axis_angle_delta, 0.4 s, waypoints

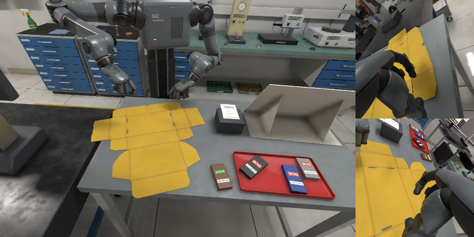R 417 -283 165, 1 0 -100, 77 63 1, 30, tips 17 14 112, 27 77 110, 6 44 75, -13 40 66. L 359 -1 46, 1 -8 -100, -11 99 -8, 24, tips 17 -17 112, 26 -73 109, 6 -43 74, -13 -40 66. Base. Camera 1089 -255 584, -71 24 -66, 30 95 3

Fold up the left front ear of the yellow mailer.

right position: -2.9 2.3 -6.8; rotation: 0.00 0.00 1.00 17.3; gripper: 2.9; thumb: -0.1 0.2 -0.4; index: 0.0 -0.1 -0.1; middle: 0.0 0.1 0.0; ring: 0.0 0.0 0.1
left position: 0.1 0.0 -2.2; rotation: -0.87 0.49 0.06 0.2; gripper: 2.8; thumb: 0.0 0.2 -0.4; index: 0.1 -0.5 0.0; middle: 0.0 0.0 0.2; ring: 0.0 0.0 0.1
base: 0.0 0.0 0.0
